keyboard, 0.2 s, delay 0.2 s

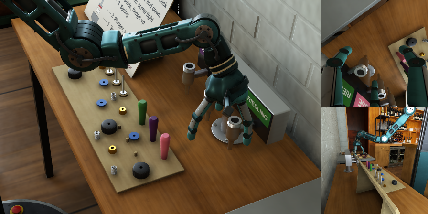R 177 841 901, -1 100 -2, -83 0 56, 130, tips 0 -71 157, 65 37 156, -64 37 155. Base. Camera 1010, 3 66 75, 100 -4 0

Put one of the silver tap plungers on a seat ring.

> x23 thumb 0 6 0 index -4 -2 0 middle 4 -2 0
